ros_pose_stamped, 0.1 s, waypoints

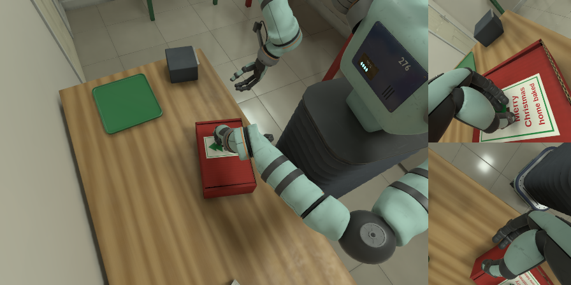R 383 -186 170, 88 -2 -47, -47 3 -88, 28, tips 13 19 104, 18 60 105, 4 59 105. L 468 -23 86, 0 0 -100, -30 95 0, 12, tips 13 -26 104, 17 -51 105, 4 -51 104. Base. Camera 628 312 759, -17 -45 -87, -96 28 5
right_pose: {position: {x: 0.3832, y: -0.1861, z: 0.1700}, orientation: {x: -0.594, y: 0.620, z: -0.364, w: 0.362}}
right_gripper: {position: 0.0278}
right_thumb: {thumb_x: 0.0126, thumb_y: 0.0192, thumb_z: 0.1044}
right_index: {index_x: 0.0178, index_y: 0.0597, index_z: 0.1055}
right_middle: {middle_x: 0.0035, middle_y: 0.0594, middle_z: 0.1053}
left_pose: {position: {x: 0.4678, y: -0.0232, z: 0.0857}, orientation: {x: 0.151, y: -0.989, z: 0.000, w: 0.001}}
left_gripper: {position: 0.0124}
left_thumb: {thumb_x: 0.0131, thumb_y: -0.0261, thumb_z: 0.1041}
left_index: {index_x: 0.0175, index_y: -0.0515, index_z: 0.1048}
left_middle: {middle_x: 0.0036, middle_y: -0.0507, middle_z: 0.1045}
base: {forward: 0.0000, left: 0.0000, turn_left: 0.000}

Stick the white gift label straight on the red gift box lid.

right_pose: {position: {x: 0.3850, y: -0.1862, z: 0.1700}, orientation: {x: -0.590, y: 0.621, z: -0.368, w: 0.362}}
right_gripper: {position: 0.0467}
right_thumb: {thumb_x: 0.0126, thumb_y: 0.0074, thumb_z: 0.1044}
right_index: {index_x: 0.0178, index_y: 0.0715, index_z: 0.1055}
right_middle: {middle_x: 0.0035, middle_y: 0.0712, middle_z: 0.1053}
left_pose: {position: {x: 0.4677, y: -0.0228, z: 0.0882}, orientation: {x: 0.156, y: -0.988, z: 0.000, w: 0.000}}
left_gripper: {position: 0.0126}
left_thumb: {thumb_x: 0.0131, thumb_y: -0.0272, thumb_z: 0.1044}
left_index: {index_x: 0.0175, index_y: -0.0513, index_z: 0.1051}
left_middle: {middle_x: 0.0036, middle_y: -0.0529, middle_z: 0.1058}
base: {forward: 0.0000, left: 0.0003, turn_left: 0.000}
